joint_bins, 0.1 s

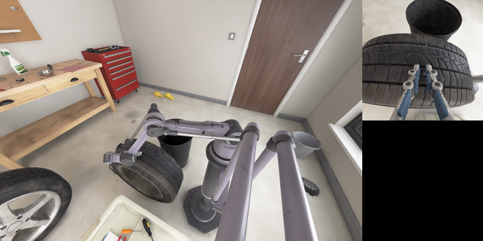R joints -25 82 144 -41 107 -77, 523 83 680, 1 -69 -72, -100 -8 6, 13. Camera 37 403 1396, 33 -69 -64, -90 -43 0

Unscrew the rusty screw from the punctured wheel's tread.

132 128 123 137 131 138 31
